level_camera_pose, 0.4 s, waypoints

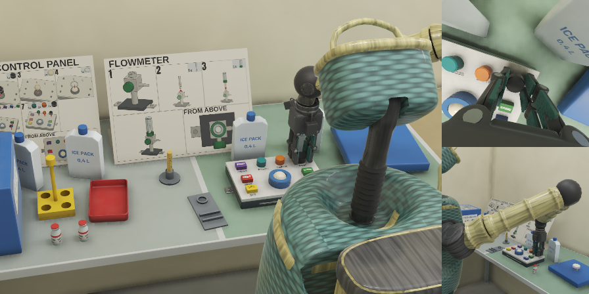R 269 1049 1508, 0 100 0, 96 0 28, 31. Camera 1109, 2 57 82, 100 -4 0
R567762627500600500596500528031

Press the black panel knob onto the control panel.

R567762627500600500596500528042
